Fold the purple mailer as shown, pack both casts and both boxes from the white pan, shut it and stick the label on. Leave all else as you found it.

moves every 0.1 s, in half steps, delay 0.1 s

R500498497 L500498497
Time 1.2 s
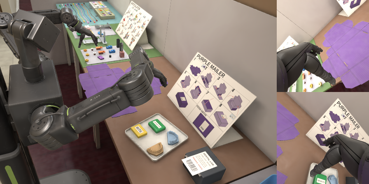C536 R530659483500600500592500539081t513490603i518589604m503590605r489590602l476588586e505604398 L437646560500600500408500461080t513510603i518411604m503410605r489410602l476412586e346609526

R499494499 L500494497
R499486499e500488503 L499486499e501488501
R497474497e501476501 L497474497e500474500
R499458496e501460501 L497458497e500458500
R499444496e500448500 L499444496e501448501
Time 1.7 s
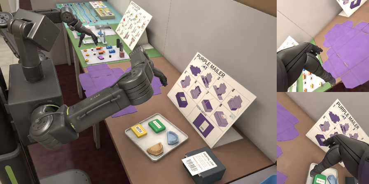C536 R530657483500600500592500539081t513490603i518589604m503590605r489590602l476588586e505601398 L438644560500600500408500461080t513510603i518411604m503410605r489410602l476412586e346606526

R500430497e499440501 L499430496e503442503
R500428497e499436501 L500428497e503440503
R499430499e499436501 L499428499e503440503
R497434497e499438501 L499432499e501440501
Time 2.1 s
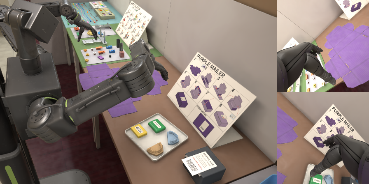C536 R530647483500600500592500538081t513490603i518589604m503590605r489590602l476588586e505591398 L438634559500600500408500461080t513510603i518411604m503410605r489410602l476412586e346597526

R497440497e500442503 L499438499e501442501
R499440496e501444501 L499440496e501442501
R500440497e501442501 L499442496e501442501
R500440497e500442503 L499440496e501440501
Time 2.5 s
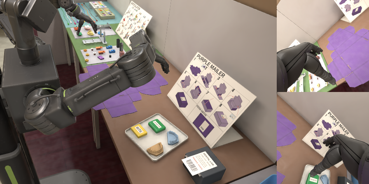C536 R530637483500600500592500538081t513490603i518589604m503590605r489590602l476588586e505582398 L437624560500600500408500461080t513510603i518411604m503410605r489410602l476412586e346588526

R500440497e500442503 L500440497e501440501
R497442497e500442503 L499440499e501440501
R497440497e500442503 L499440499e501440501
R499440496e500442503 L497440497e501442501
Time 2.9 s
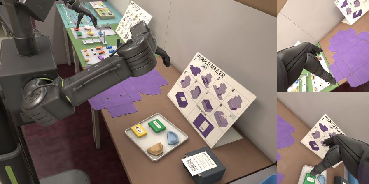C536 R530628483500600500592500538081t513490603i518589604m503590605r489590602l476588586e505573398 L438615560500600500408500461080t513510603i518411604m503410605r489410602l476412586e346579526

R500440497e500442503 L499440496e501442501
R500442497e500442503 L499440496e501442501
R500444497e500444503 L500444497e501442501
R497452497e503448503 L500452497e501444501
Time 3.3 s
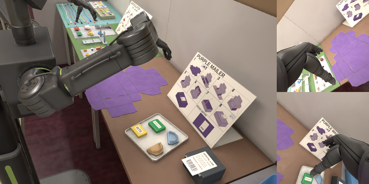C536 R530619483500600500592500538081t513490603i518589604m503590605r489590602l476588586e505564398 L437606560500600500408500461080t513510603i518411604m503410605r489410602l476412586e346570526

R497466497e503460503 L499466499e500456500
L497480497
hold
L499494496
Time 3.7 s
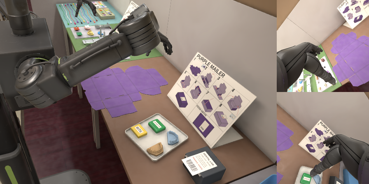C536 R530614483500600500592500539081t513490603i518589604m503590605r489590602l476588586e505559398 L437602560500600500408500461080t513510603i518411604m503410605r489410602l476412586e346564526

R500496497
hold
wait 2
B500501500
B499506500
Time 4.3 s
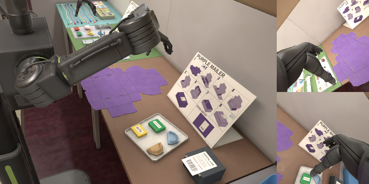C536 R530614483500600500592500539081t513490603i518589604m503590605r489590602l476588586e505559398 L437601560500600500408500461080t513510603i518411604m503410605r489410602l476412586e346564526

B497515500
B495525500
B493533500
B491541500
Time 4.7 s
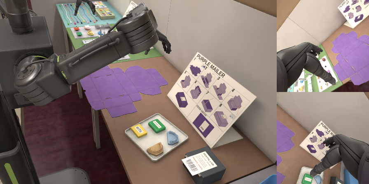C536 R527614488500600500592500538081t513490603i518589604m503590605r489590602l476588586e500559406 L434601565500600500408500461080t513510603i518411604m503410605r489410602l476412586e341564533

B489548500
B488554500
B488557500
B488559501
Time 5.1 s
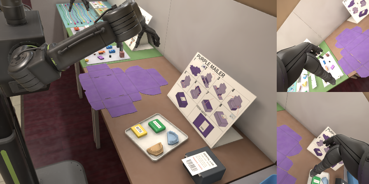C536 R514614506500600500592500539081t513490603i518589604m503590605r489590602l476588586e487559424 L421601582500600500408500461080t513510603i518411604m503410605r489410602l476412586e328564551

B487560501
B487560500
B488557500
B489553500
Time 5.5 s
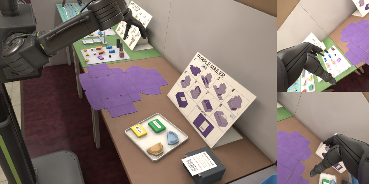C536 R500614528500600500592500539081t513490603i518589604m503590605r489590602l476588586e473559445 L407601604500600500408500461080t513510603i518411604m503410605r489410602l476412586e314564572

B490547500
B491540500
B493532501
B495524500
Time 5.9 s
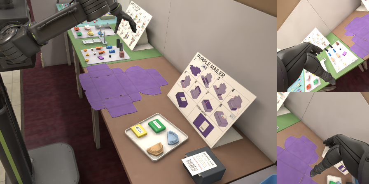C536 R489614544500600499592500539081t513490603i518589604m503590605r489590602l476588586e463559459 L396601620500600500408500461080t513510603i518411604m503410605r489410602l476412586e303564587

B497514500
hold
hold
hold
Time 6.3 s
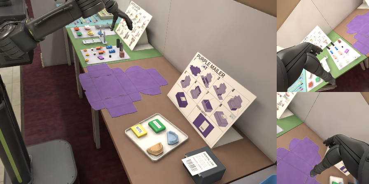C536 R486614548500600500592500539081t513490603i518589604m503590605r489590602l476588586e461559462 L393601624500600500408500461080t513510603i518411604m503410605r489410602l476412586e301564590

R497498497
hold
hold
hold
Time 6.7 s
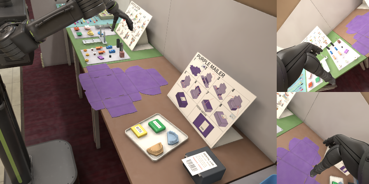C536 R486614548500600500592500539081t513490603i518589604m503590605r489590602l476588586e461559463 L393601624500600500408500461080t513510603i518411604m503410605r489410602l476412586e301564589

hold
hold
hold
hold
